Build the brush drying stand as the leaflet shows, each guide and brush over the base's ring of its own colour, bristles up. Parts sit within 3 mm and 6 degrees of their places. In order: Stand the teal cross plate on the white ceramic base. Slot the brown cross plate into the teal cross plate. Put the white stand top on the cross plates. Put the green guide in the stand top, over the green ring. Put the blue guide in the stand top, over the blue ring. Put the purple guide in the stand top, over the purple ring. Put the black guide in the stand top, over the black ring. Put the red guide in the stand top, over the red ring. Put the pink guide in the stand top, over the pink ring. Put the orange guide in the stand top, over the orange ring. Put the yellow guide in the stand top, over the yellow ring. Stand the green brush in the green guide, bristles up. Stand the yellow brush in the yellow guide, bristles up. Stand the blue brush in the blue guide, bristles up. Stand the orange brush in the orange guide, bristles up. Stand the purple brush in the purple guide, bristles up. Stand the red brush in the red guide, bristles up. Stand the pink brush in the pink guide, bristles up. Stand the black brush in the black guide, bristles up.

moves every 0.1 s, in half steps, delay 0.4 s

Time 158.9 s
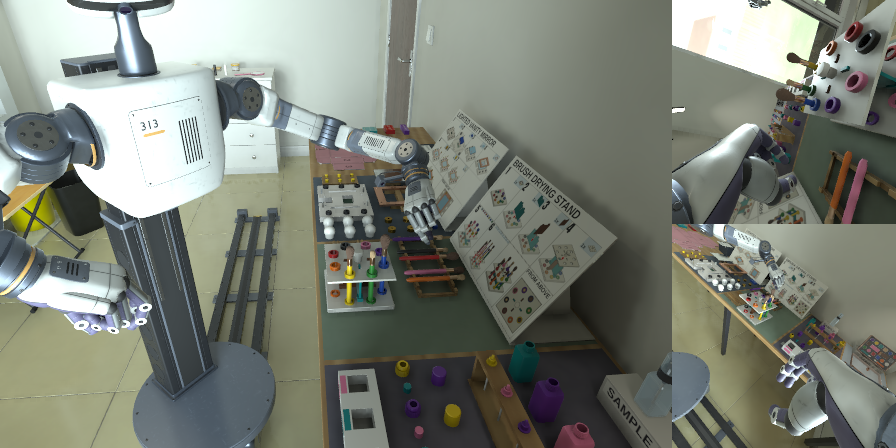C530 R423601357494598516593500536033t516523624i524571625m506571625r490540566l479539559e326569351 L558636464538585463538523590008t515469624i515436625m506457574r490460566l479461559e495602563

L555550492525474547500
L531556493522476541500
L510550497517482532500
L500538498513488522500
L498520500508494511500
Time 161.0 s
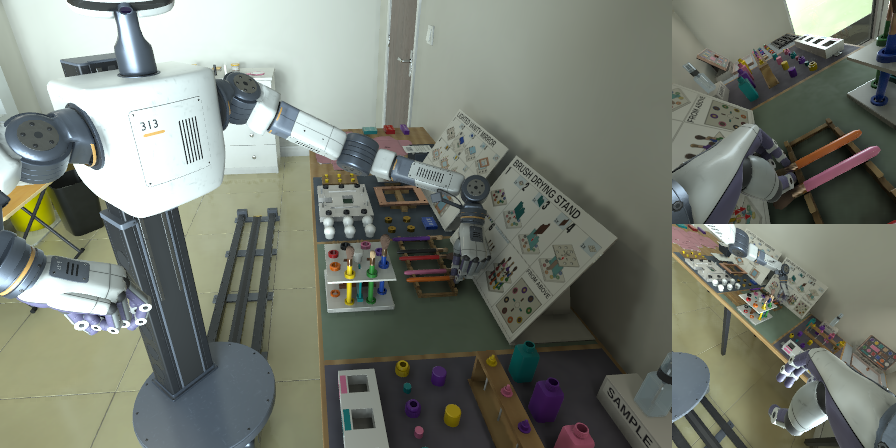C530 R423601357494598516593500536033t516523624i524571625m506571625r490540566l479539559e325569351 L577664462479598499494500600001t515466624i516441626m506457574r490460566l479461560e516603518

L492436501495504493500m500500497r500500497l501499498
L478418501486514484500m500500497l501500498
L466406503478522473500m500500497r500500497l500500498e481496590
L456396502473528466500m500500497r500500497l500500498e475490596
L452394503469532464500e472488589
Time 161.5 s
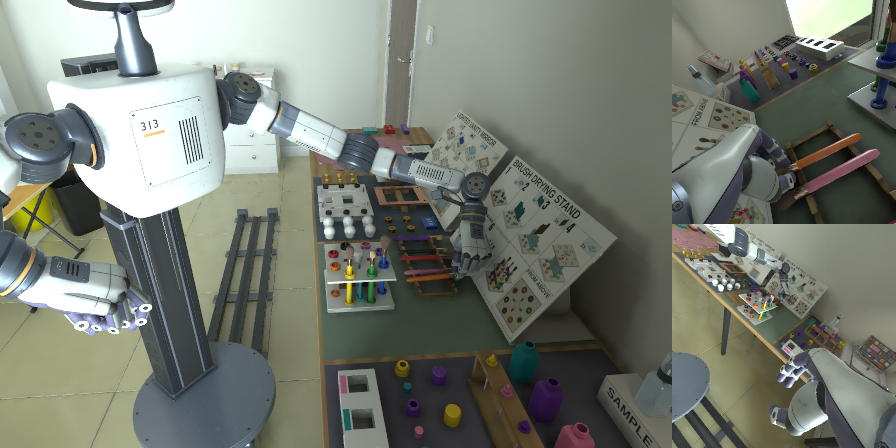C530 R423601357494598516593500536033t516523624i524571625m506571625r490540566l479539559e325569351 L577660462479598499494500600000t515465624i517443625m506457572r490460563l479461557e516602520

L450394501468534462500t502491497m500500497r500499498l500499498
L445400500468534460500
L439408501468534460500m500500497r499499498l500499498
L432422502466534462500
L423432501466534462500
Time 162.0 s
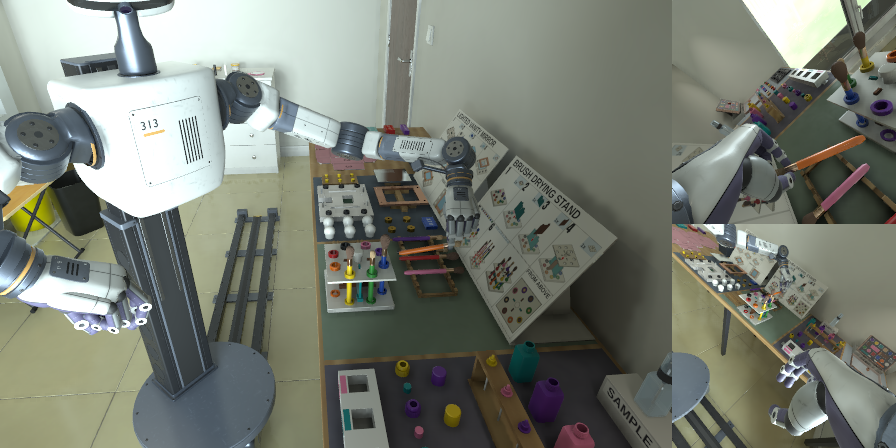C530 R423601357494598516593500536033t516523624i524571625m506571625r490540566l479539559e325569351 L569636462502598482516518597000t515465624i517443625m506456567r490460559l479460554e511601542

L415448498468534462500m500499499r500498499l500499499
L411462497468534460500
L402476496468534460500
L394486495468534462500
L388496494468534462500
